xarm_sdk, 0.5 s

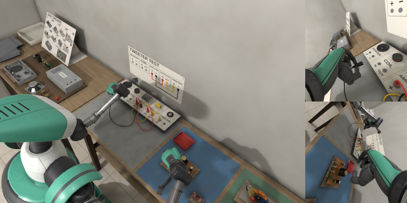R 437 -320 1000, 49 0 -87, 15 98 9, 16, tips 17 25 106, 17 69 107, 6 43 74, -10 40 66, -21 39 60. L 576 249 942, 20 20 -96, -4 -98 -21, 2, tips 18 -34 106, 19 -57 108, 6 -45 66, -10 -41 59, -21 -41 53. Base. Camera 6 -599 1940, 49 47 -73, 70 -72 1
right.set_servo_cartesian([437.4, -319.9, 999.5, 174.4, 28.9, 168.4])
right.set_gripper_position(140)
right.move_thumb(17.3, 25.2, 106.0)
right.move_index(17.2, 68.9, 107.5)
right.move_middle(5.9, 43.3, 74.2)
right.move_ring(-10.2, 40.0, 66.0)
right.move_little(-21.5, 39.1, 59.9)
left.set_servo_cartesian([576.3, 248.8, 942.2, -167.7, -10.7, -4.9])
left.set_gripper_position(19)
left.move_thumb(17.9, -33.6, 106.3)
left.move_index(18.8, -57.0, 107.9)
left.move_middle(6.2, -44.6, 65.7)
left.move_ring(-9.8, -41.3, 58.8)
left.move_little(-21.5, -40.6, 53.4)
base.move(0.0, 0.0, 0.0)

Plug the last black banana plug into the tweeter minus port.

right.set_servo_cartesian([437.4, -319.7, 999.5, 174.4, 28.9, 168.4])
right.set_gripper_position(141)
right.move_thumb(17.3, 24.7, 105.8)
right.move_index(17.2, 68.7, 107.5)
right.move_middle(5.9, 43.3, 74.3)
right.move_ring(-10.2, 39.9, 65.9)
right.move_little(-21.2, 39.1, 59.9)
left.set_servo_cartesian([595.4, 175.5, 978.7, -158.1, -5.6, -26.2])
left.set_gripper_position(0)
left.move_thumb(17.9, -34.5, 105.0)
left.move_index(19.4, -53.0, 105.9)
left.move_middle(6.2, -44.6, 65.6)
left.move_ring(-10.0, -41.2, 59.0)
left.move_little(-21.0, -40.6, 53.4)
base.move(0.0, -0.2, 0.0)
